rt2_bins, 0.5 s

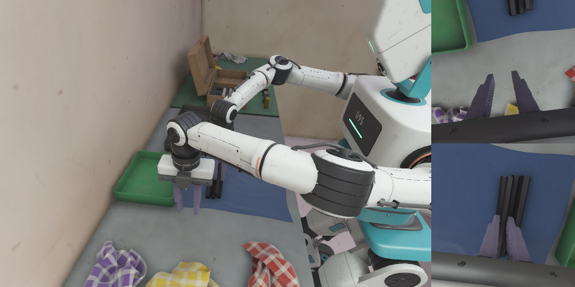R 524 -4 29, 0 0 -100, 100 1 0, 13. L 589 199 87, 0 0 -100, -100 -1 0, 34. Base. Camera 484 626 624, 7 -81 -58, -99 -12 4

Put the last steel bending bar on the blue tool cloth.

0 128 128 128 128 128 128 199 128 128 128 128 128 128 188 128 128 128
